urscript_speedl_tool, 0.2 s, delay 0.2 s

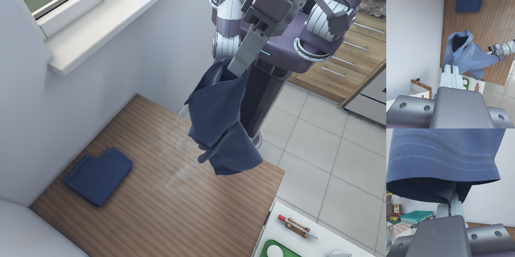R 114 660 287, -1 -39 -92, -100 2 1, 7. L 90 290 301, -41 86 -30, 51 49 70, 3. Base. Camera 957, 2 86 51, 100 -3 0

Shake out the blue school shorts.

speedl(in_tool([0.041, 0.029, -0.041, -0.08, -0.31, 0.06]), a=5) # right
rq_move(235) # right
speedl(in_tool([-0.034, 0.008, 0.021, 0.01, -0.05, -0.03]), a=5) # left
rq_move(248) # left
set_base([0.000, 0.000, 0.00])
